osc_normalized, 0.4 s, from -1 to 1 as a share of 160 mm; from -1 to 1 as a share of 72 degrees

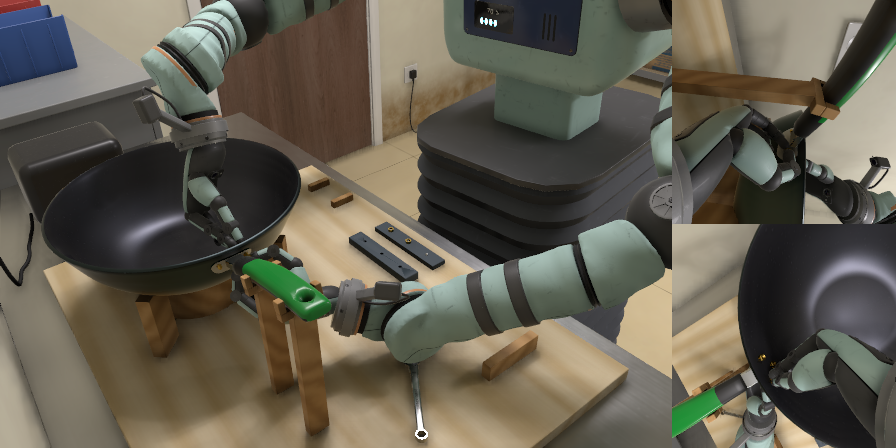R 576 -20 1017, 1 88 -47, 26 -45 -85, 0, tips 10 37 104, 18 39 104, 3 44 106. L 576 0 1004, 14 -73 67, -86 24 44, 0, tips 15 -29 90, 16 -46 91, 6 -37 54. Base. Camera 831 484 1397, -52 -65 -56, -75 66 -7

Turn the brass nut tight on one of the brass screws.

[0.000, 0.000, 0.000, 0.000, 0.000, 0.000, 1.00, 0.000, 0.000, 0.000, 0.000, 0.000, 0.000, 0.000, 0.000, 0.000, -0.002, -0.003, 0.005, -0.026, 0.152, -0.055, 0.88, 0.000, 0.029, 0.002, -0.006, -0.028, 0.001, 0.000, 0.000, 0.007, 0.000, 0.000, 0.000]
